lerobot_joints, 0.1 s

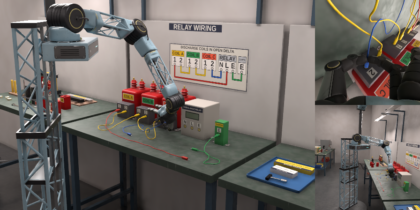R joints -56 96 -36 90 -58 -82 -4, 524 434 58, -23 71 -67, -53 48 69, 0, tips 0 -14 158, 30 120 161, 0 10 160, -30 119 162. Torso joints 925. Base. Camera 459 -1898 763, 1 97 -24, 100 -1 0
{"j1.pos": -55.5, "j2.pos": 96.2, "j3.pos": -36.4, "j4.pos": 90.1, "j5.pos": -58.0, "j6.pos": -81.5, "j7.pos": -3.9, "grip.pos": 0, "thumb_x.pos": 0.0, "thumb_y.pos": -13.7, "thumb_z.pos": 157.8, "index_x.pos": 30.3, "index_y.pos": 119.8, "index_z.pos": 160.9, "middle_x.pos": 0.0, "middle_y.pos": 9.8, "middle_z.pos": 159.9, "ring_x.pos": -30.3, "ring_y.pos": 119.1, "ring_z.pos": 161.9, "t1.pos": 925.3, "forward.pos": 0.0, "left.pos": 0.0, "turn_left.pos": 0.0}

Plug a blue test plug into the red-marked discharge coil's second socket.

{"j1.pos": -55.4, "j2.pos": 96.3, "j3.pos": -36.5, "j4.pos": 88.7, "j5.pos": -58.2, "j6.pos": -81.0, "j7.pos": -2.9, "grip.pos": 0, "thumb_x.pos": 0.0, "thumb_y.pos": -9.8, "thumb_z.pos": 155.8, "index_x.pos": 30.3, "index_y.pos": 118.0, "index_z.pos": 162.3, "middle_x.pos": 0.0, "middle_y.pos": 4.3, "middle_z.pos": 157.5, "ring_x.pos": -30.3, "ring_y.pos": 120.7, "ring_z.pos": 160.4, "t1.pos": 925.4, "forward.pos": 0.1, "left.pos": 0.0, "turn_left.pos": 0.0}
